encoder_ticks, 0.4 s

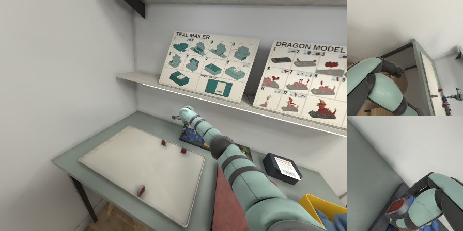R joints 73 51 -37 37 59 -81 77, 692 -523 43, -2 1 -100, 58 -81 -2, 18, tips 13 17 105, 13 58 106, 6 37 53. L joints -58 9 37 137 155 -80 46, 164 295 115, 35 -92 15, -85 -24 47, 81, tips 13 10 103, 18 -89 104, 3 -90 105. Torso joints 164. Base. Head -33 18. Camera 196 -51 523, 71 -51 -49, -52 -84 12
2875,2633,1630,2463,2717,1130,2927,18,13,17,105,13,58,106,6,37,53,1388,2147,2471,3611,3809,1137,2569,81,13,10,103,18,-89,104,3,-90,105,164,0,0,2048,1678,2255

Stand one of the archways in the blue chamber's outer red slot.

2875,2631,1626,2461,2710,1134,2929,24,13,12,105,13,63,106,6,37,54,1388,2147,2471,3611,3809,1137,2569,81,13,10,103,18,-89,104,3,-90,105,164,0,0,2048,1678,2255
